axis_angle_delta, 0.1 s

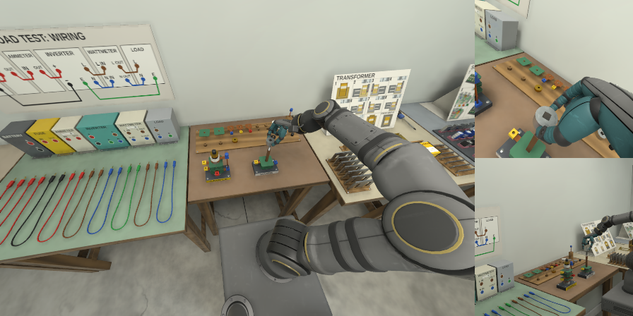R 409 -56 181, -7 39 -92, 99 17 0, 16, tips 13 20 104, 13 58 105, 5 38 53. Base. Head -10 52. Camera 13 145 613, 61 -11 -79, -17 -99 0

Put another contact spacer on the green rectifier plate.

position: -0.2 -0.3 -0.2; rotation: 0.00 -0.01 -1.00 6.0; gripper: 0.1; thumb: 0.1 1.1 -0.2; index: 0.1 -1.0 -0.2; middle: 0.0 0.0 0.0
base: 0.0 0.0 0.0
